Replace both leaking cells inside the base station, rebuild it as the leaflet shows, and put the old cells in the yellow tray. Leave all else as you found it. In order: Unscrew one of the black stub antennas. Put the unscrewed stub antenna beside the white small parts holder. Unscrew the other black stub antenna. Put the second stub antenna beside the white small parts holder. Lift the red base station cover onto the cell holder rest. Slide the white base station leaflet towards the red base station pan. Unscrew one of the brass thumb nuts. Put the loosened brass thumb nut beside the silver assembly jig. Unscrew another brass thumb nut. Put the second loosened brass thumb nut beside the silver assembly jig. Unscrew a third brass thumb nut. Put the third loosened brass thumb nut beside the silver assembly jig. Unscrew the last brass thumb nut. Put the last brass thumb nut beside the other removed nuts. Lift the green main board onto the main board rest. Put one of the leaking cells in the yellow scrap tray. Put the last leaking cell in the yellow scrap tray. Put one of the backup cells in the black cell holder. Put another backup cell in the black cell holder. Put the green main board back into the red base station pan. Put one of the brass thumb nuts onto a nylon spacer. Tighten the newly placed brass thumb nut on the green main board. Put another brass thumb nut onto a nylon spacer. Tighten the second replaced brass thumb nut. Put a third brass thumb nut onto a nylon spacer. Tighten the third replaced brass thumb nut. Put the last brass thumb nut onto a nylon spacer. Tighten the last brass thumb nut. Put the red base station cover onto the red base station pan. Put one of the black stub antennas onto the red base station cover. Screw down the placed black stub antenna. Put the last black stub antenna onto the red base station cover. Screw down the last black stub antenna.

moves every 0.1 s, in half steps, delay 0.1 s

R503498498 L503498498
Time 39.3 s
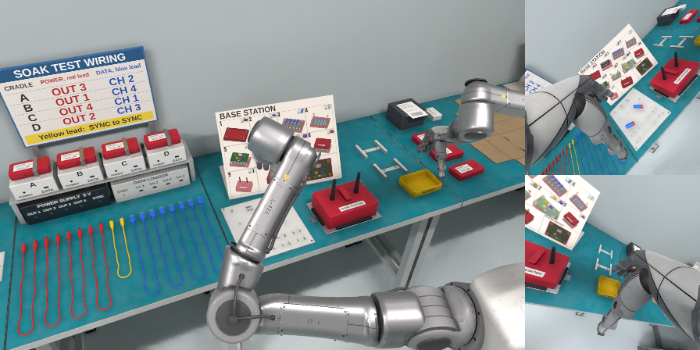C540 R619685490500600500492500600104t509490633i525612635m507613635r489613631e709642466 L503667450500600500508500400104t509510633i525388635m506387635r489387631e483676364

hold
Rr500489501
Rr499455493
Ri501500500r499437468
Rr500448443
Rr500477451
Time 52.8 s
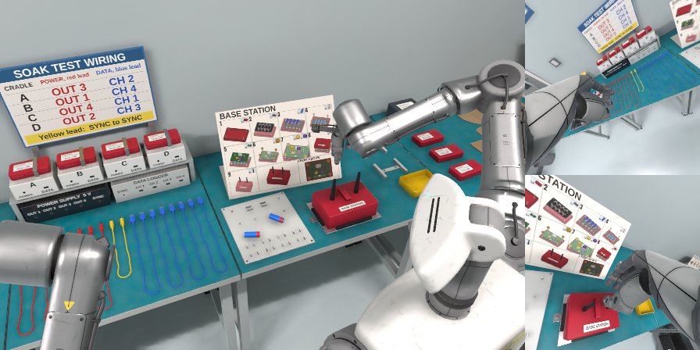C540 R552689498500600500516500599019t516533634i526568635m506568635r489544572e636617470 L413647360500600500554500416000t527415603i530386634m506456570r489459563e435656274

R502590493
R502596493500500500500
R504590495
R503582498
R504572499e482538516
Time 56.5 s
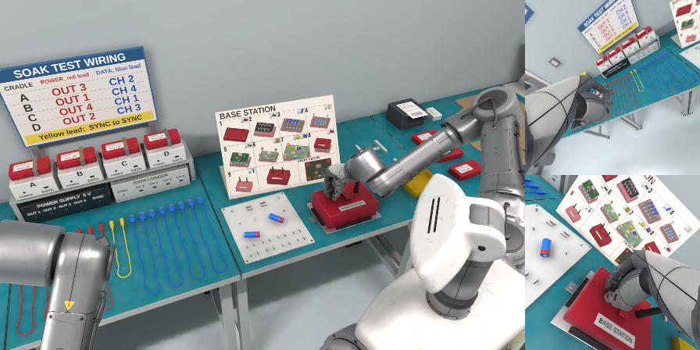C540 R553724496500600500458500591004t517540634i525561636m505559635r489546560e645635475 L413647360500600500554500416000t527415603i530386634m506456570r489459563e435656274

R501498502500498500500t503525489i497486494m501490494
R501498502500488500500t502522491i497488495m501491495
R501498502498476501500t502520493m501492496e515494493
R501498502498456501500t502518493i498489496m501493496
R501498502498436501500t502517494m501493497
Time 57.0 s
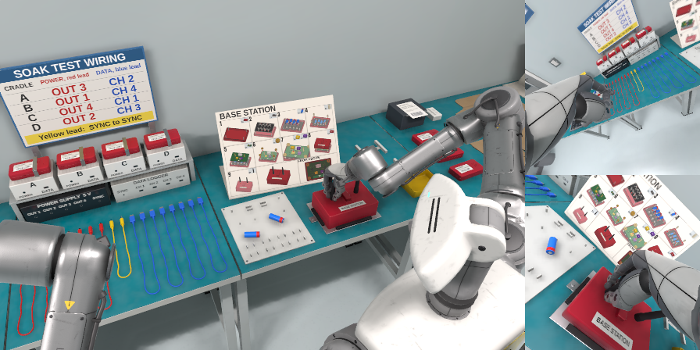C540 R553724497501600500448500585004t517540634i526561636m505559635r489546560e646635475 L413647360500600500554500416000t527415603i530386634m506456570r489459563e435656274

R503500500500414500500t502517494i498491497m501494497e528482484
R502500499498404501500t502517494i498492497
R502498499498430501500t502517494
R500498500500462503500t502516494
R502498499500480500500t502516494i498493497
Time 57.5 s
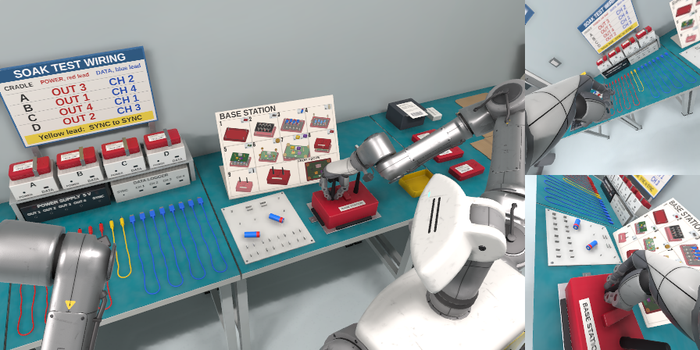C540 R553724497500600500406500533005t517539634i527560636m506561635r489546560e650627471 L413647360500600500554500416000t527415603i530386634m506456570r489459563e435656274

R502498499500484500500t502516495
R502500499500484500500t502513496i498494498m500494497
R502498499500484500500t502511496
R500500497499484498500t502511497m500495498
R500500497500484500500i498494498
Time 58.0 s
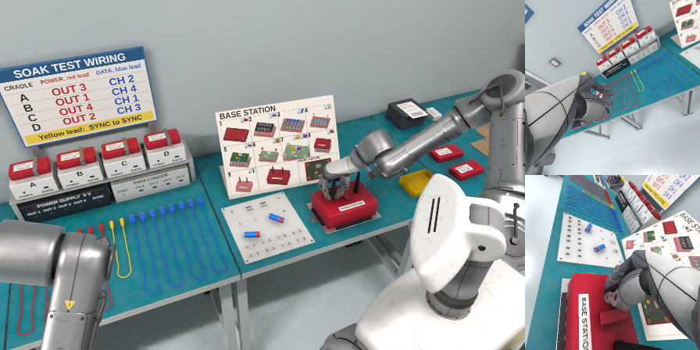C540 R553724497500600500402500518005t517539634i526560636m506561635r489546560e643619470 L413647360500600500554500416000t527415603i530386634m506456570r489459563e435656274

R502498509503486500500t502512496e459468496
R503498510503486500500t503514495m500494497e484496502
R502500499499482498500t503515494i498492497m500494497e507522509
R501504492498480497500t503515495m500493497
R500500497499474498500
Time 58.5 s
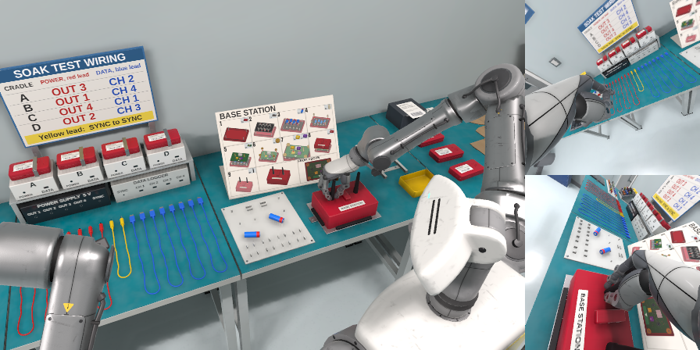C540 R552724497500600500400500503005t517539634i526560635m506560635r489546560e641620470 L413647360500600500554500416000t527415603i530386634m506456570r489459563e435656274

R502500499499458498500
R503498498500444500500
R503498498500432500500e496568524
R503500498499416498500
R502500499497402500500e439560532
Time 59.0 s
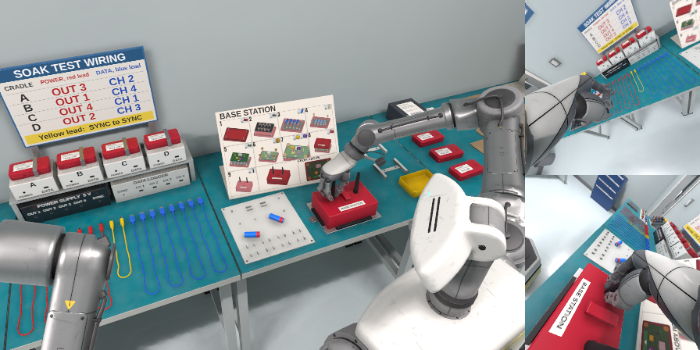C540 R552724497500600502412501452005t517539634i527560635m507561635r489546560e644637476 L413647360500600500554500416000t527415603i530386634m506456570r489459563e435656274

R502500499497394500500t504516494
R502500496499390498500e405544528
R502500496499390498500t504516494
R503500498499392498500t505516494e400526514
R503500498500392497500t505516494
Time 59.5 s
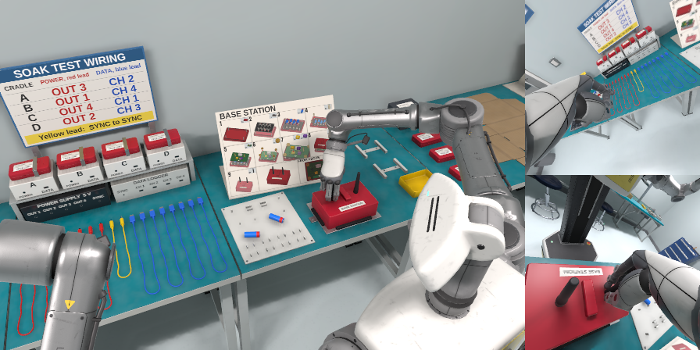C540 R552724497498600500479500402005t517539634i527560635m507560635r489546560e628646481 L413647360500600500554500416000t527415603i530386634m506456570r489459563e435656274

R503498498502392496500t505516495i498493498e410506501
R503498498502392496500t505516495e422500497
R503498498500394497500t505516494
R504500499500410497500t505516494e461500495
R504500499502432499500t506516494
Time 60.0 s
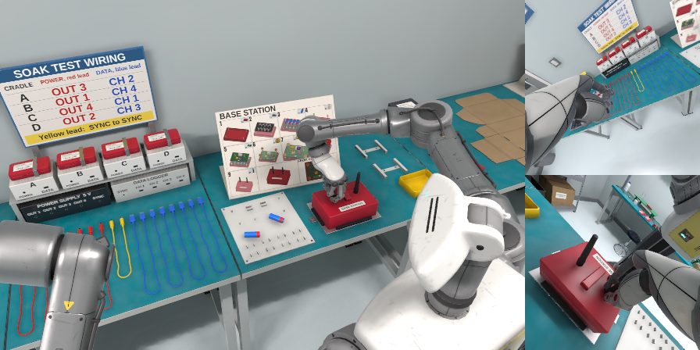C540 R552724497499600499572500431005t517539634i527560636m507560635r489546560e608648482 L412647360500600500554500416000t527415603i530386634m506456570r489459563e435656274

R504498499502462499500t506516494
Rt506516494m499492496
R504500499502498499500t506516494
Rt506514496i498494498m500494497
Rt506515495m500494497
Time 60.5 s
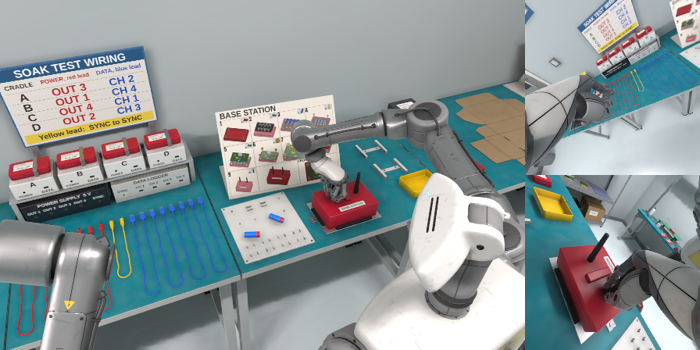C540 R552724497500600500583500444005t517539634i526560636m506560635r489546560e606647482 L413647360500600500554500416000t527415603i530386634m506456570r489459563e435656274

Rt506516495m500493497
Rt506517494i498493497
Rt507517494
Rt505512496i499495498m500495498
Rt502504499i500498500m500498499
R504498499500502500500t500499500i500500501m500501500
R504498499500510500500i500501500
R504500499500522500500m500501500
R504500499500556500500t500500499i500502500m500501500
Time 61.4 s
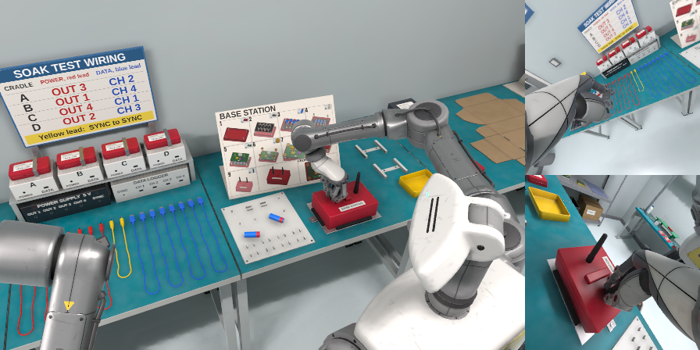C540 R552724497500600500578500438008t516537634i527561636m506561635r489546560e607648482 L413647360500600500554500416000t527415603i530386634m506456570r489459563e435656274

R504500499500590500500t500498500i500504500m500504500e522502503
R503498500500608500500t499497500i500504500m500504500
R503496500501614502500t500497500e560492502
R504496499500614503500t500499500i499503500r500499502
R504496499500614503500m500501500r500499506e586482494
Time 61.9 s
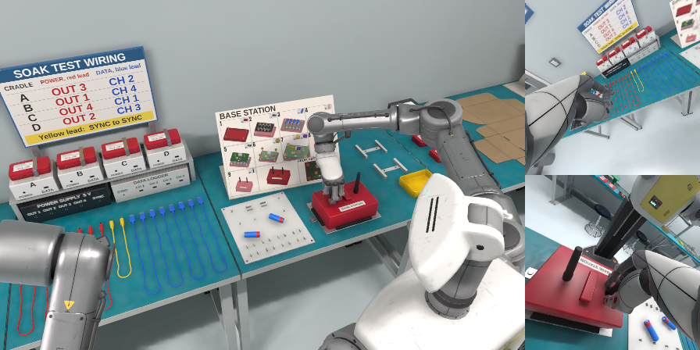C540 R552724497501600501498501400017t516533634i526566636m506566635r489546560e620646482 L413647360500600500554500416000t527415603i530386634m506456570r489459563e435656274

R503498500500614503500t500501500m501501500r500499506
R503498500500614503500m501501500r500499506e592470482
R503498500500614503500r500499505
R503496500501610504500r500499504e578452470
R503496498501598504500r500499503
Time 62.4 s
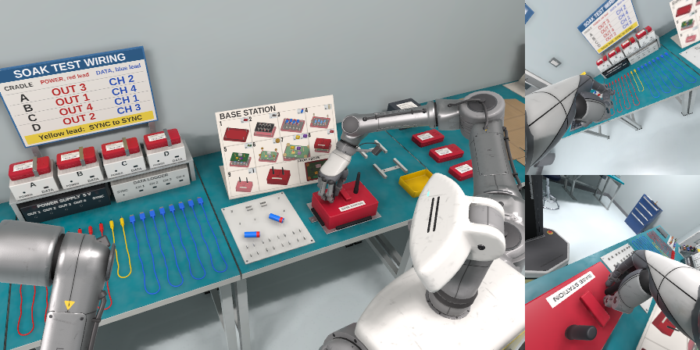C540 R553724497502600500414502448017t516534634i526567636m507567635r489544570e642637477 L413647360500600500554500416000t527415603i530386634m506456570r489459563e435656274

R503496498502584503500e522434473
R500498497502574503500
R499496498502552503500
R499496496501530504500
R500500497501520502500e457448487
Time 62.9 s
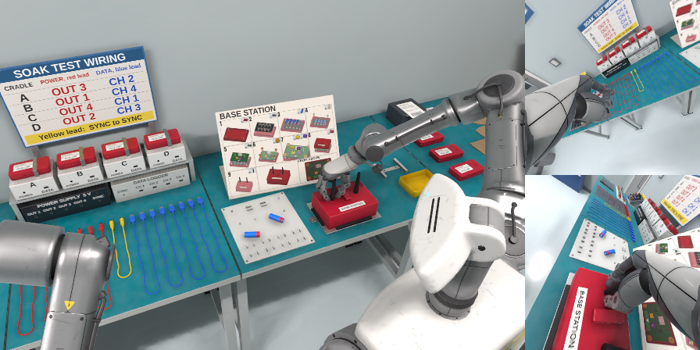C540 R552724497501600500400501500017t516534634i526567636m507567635r489543571e643622471 L413647360500600500554500416000t527415603i530386634m506456570r489459563e435656274

R503500498500518500500e446444486
R502500493499516498500e489486496
R502498496500516500500
R504498499501518502500
R506496505502520503500
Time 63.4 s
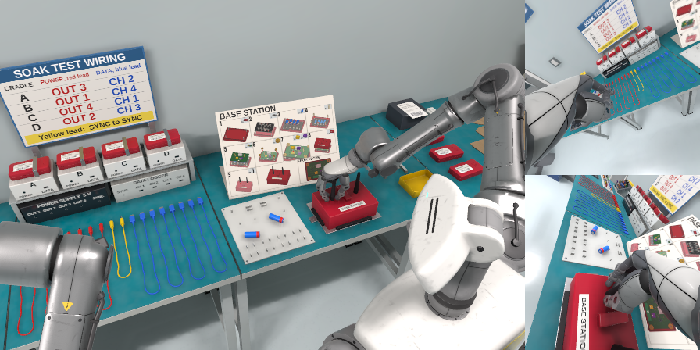C540 R552724496501600499402501517017t516534634i526568636m507567635r489543571e644621470 L413647360500600500554500416000t527415603i530386634m506456570r489459563e435656274

R505498504501520502500
R503498500501520502500
R502498499501518502500
R502498499501520502500
R502500499500544500500
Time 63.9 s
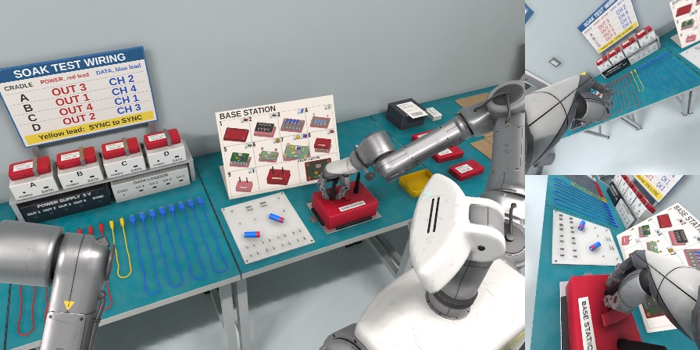C540 R552724497501600500406501533017t516534634i526568636m507567635r489543571e651629471 L413647360500600500554500416000t527415603i530386634m506456570r489459563e435656274

R502500499500580500500e505548514
R503498500501606502500
R500498500501612502500e447520526
R499498498503612500500
R499498498502612499500
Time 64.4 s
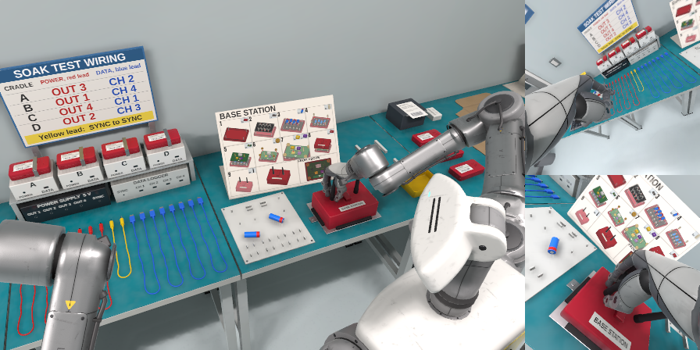C540 R553724497499600499466500594017t516534634i526568636m507567635r489543571e645638476 L413647360500600500554500416000t527415603i530386634m506456570r489459563e435656274

R500498497500592497500e406496522
R500500497502562496500
R502498499502534496500
hold
hold
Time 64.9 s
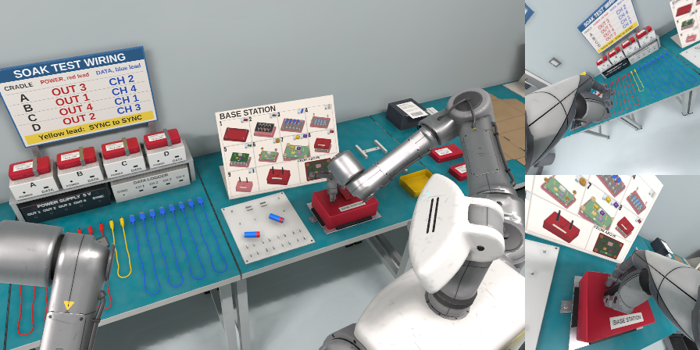C540 R552724497500600500516500599017t516534634i526568636m507567635r489543571e631638479 L412647360500600500554500416000t527415603i530386634m506456570r489459563e435656274

hold
R502500499i500498499
Rt501504500i500494499m500497500
R502500499t501505500i500494500m500496500
Rt500499500m500496500
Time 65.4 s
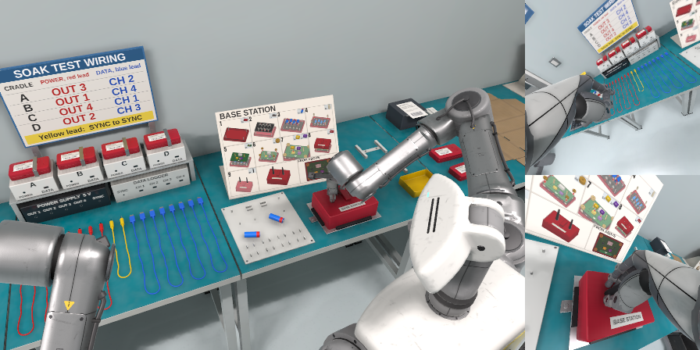C540 R552724497500600500516500599013t516535634i526564635m507565635r489543571e630638479 L413647360500600500554500416000t527415603i530386634m506456570r489459563e435656274

R502498499500498500500t500499500i500495500m500496500
Ri500494500m500496501
Rt500501500i500497500m500501500
R503500498500498500500t501507498i499498498m500498498r500500499
R503500498500488500500t501513496i498496497m499496497r500500497
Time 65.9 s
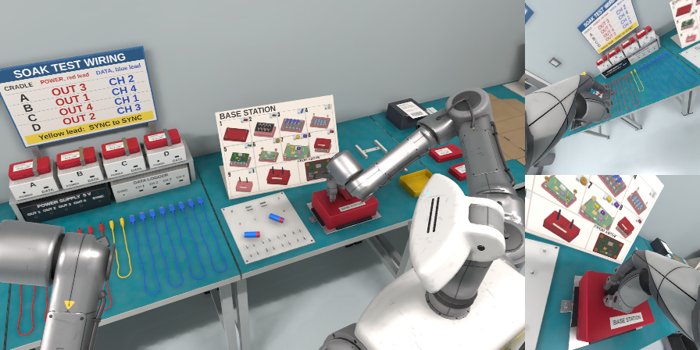C540 R552724497501600500515500599009t516535634i526559636m507562635r489543571e630638479 L413647360500600500554500416000t527415603i530386634m506456570r489459563e435656274

R503500500500474500500t501511497
R503498500498454501500t500510497i499495498r500500497
R504498499498436501500t500510497i499495498r500500497e563498487
R506498501500414503500t500511497i499494498m500495498r500500497
R503498500500396503500t500513496i498493498r500500497
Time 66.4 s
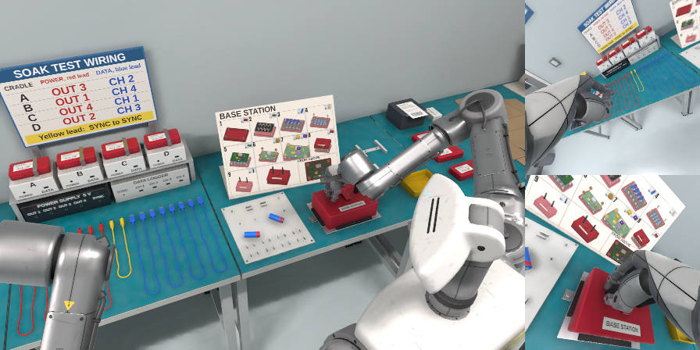C540 R552724496501600500468501595006t516537634i526559635m506561634r489543566e643638477 L413647360500600500554500416000t527415603i530386634m506456570r489459563e435656274

R506498501500386503500t500514496m500495498r500501497e574490471
R506498501498390501500t500514496r500501497
R504498502500414503500t500513496r500501497
R501498502500440503500t500513496r500501498
R501498502500456503500t500513496
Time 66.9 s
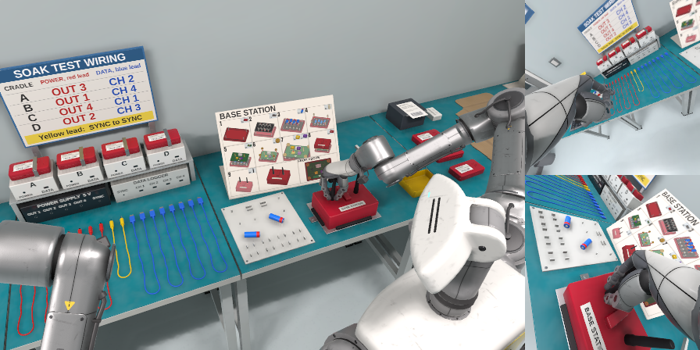C540 R552724496501600500409501540006t516538634i525559635m506560634r489545561e653633471 L413647360500600500554500416000t527415603i530386634m506456570r489459563e435656274

R503500500498460501500t499513496r500502499e462448497
R503500500498458501500t499513495
R504498505502462499500t499513495e432432494
R501498504503470500500t499513496
R500500500500472500500t499513496e500522510
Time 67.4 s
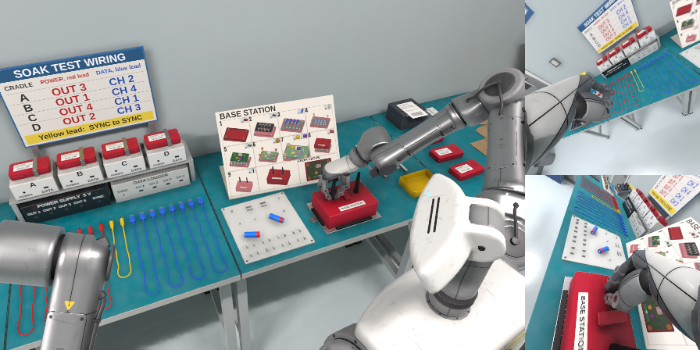C540 R552724497500600501400500508006t516537634i525559635m506560634r489547560e642620470 L412647359500600500554500416000t527415603i530386634m506456570r489459563e435656274

R503498500499472498500t499513496
R503498500499472498500t499514495
R503498500500472500500t498513495
R502498499500472500500t498513496
R500498500500472500500t498513496
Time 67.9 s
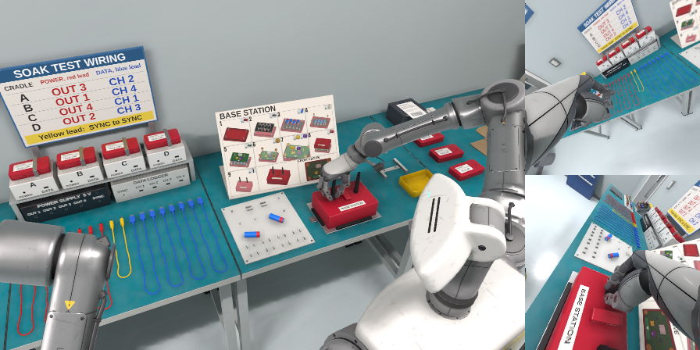C540 R552724497500600501402500482006t516538634i525559635m506560634r489547560e647631473 L413647360500600500554500416000t527415603i530386634m506456570r489459563e435656274

R501498502499460498500t498513496i499493497
R501500502499428498500t498514495e468554524
R501500502500400500500t497513496
R500498500498388501500t497513496e419554532
R500498500497386500500t497513496
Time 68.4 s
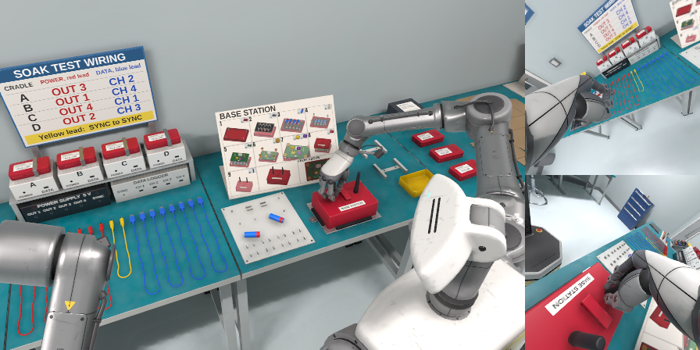C540 R553724497499600501434500424005t516538634i526559635m506560634r489547560e638643479 L413647360500600500554500416000t527415603i530386634m506456570r489459563e435656274

R499498498499384498500t497513496e393536522
R500500497500384497500t497513496
R500498497500386497500t497513496e398520508
R500498497500386497500t497513496i498494498e403504502
R500498497500386497500t496513496
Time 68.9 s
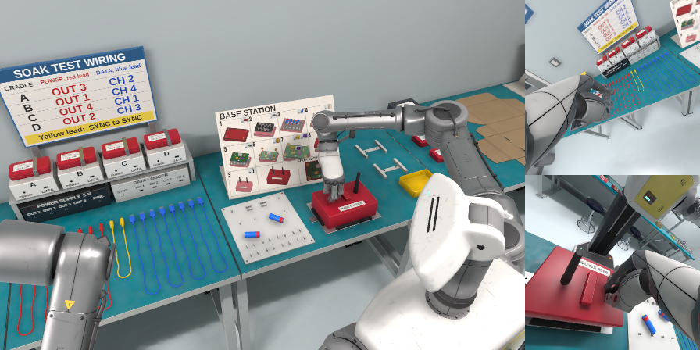C540 R552724497498600500530500405006t516538634i526558635m506560634r489547560e614648482 L413647360500600500554500416000t527415603i530386634m506456570r489459563e435656274

R500498497502394496500t496513495e438498495
R500500497502414496500t496513495i498493497
R500498497502440499500t496513495
R502498496502470499500t496513496
Rt496512496
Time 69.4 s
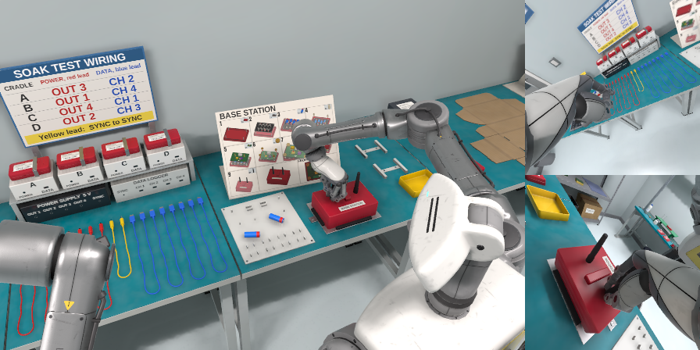C540 R552724497499600499582500443006t517538633i525559635m506560634r489547560e607648482 L413647360500600500554500416000t527415603i530386634m506456570r489459563e435656274

Rt495512496
Rt495513495
R502498499500500500500t495513495
Rt495513495
Rt495512496
Rt495512496
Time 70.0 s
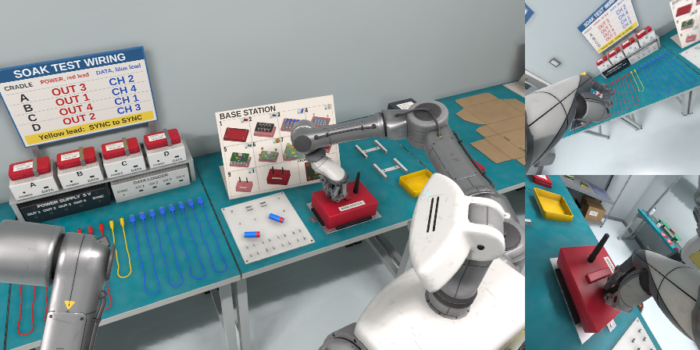C540 R552724497500600500583500444006t517538633i526559635m506561634r489547560e606648482 L413647360500600500554500416000t527415603i530386634m506456570r489459563e435656274

Rt496508497i499495498m500497498
R502498496t499502499i500498499m500499499
R502498496500504500500t500499500i500501500m500501500
R502498496500510500500
R503498498500524500500i499501500m500501500
R504500499502560499500t500499500m500502500
R503500500500594500500t500498500i500502500m500503501e527502502
R503498500500610500500m500502500
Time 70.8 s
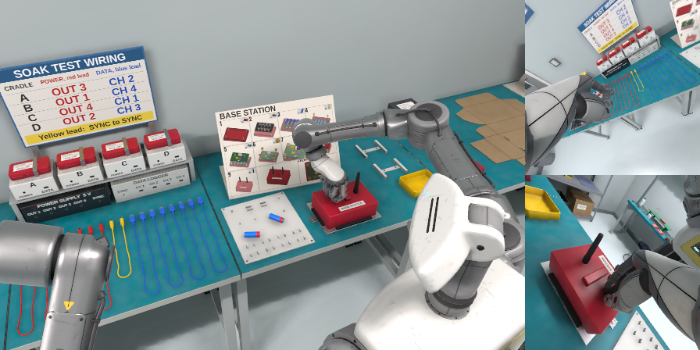C540 R552724496500600500562500422011t516535634i525562636m506563634r489547560e609648482 L412647360500600500554500416000t527415603i530386634m506456570r489459563e435656274

R506498501500612500500i500501499e561492501
R506498501500614503500m500501500r500499501
R504498499500614503500t500501500i500503500m500502500r500498504e591484493
R504498499500614503500m500502501r500499506
R504496499500612503500i500503501m500502501r500499506e594468481
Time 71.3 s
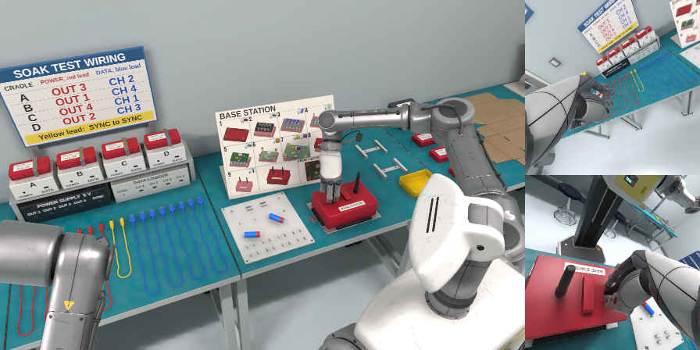C540 R552724497501600501467501406015t516534634i526565635m506565634r489545563e630644481 L413647360500600500554500416000t527415603i530386634m506456570r489459563e435656274

R506498501500614503500r500499504
R504498499500610503500e575450470
R503498498500596503500t500500501r500499501
R503496498502584503500t500499501m501500500r500500502e522432473
R503498498502572503500r500500502
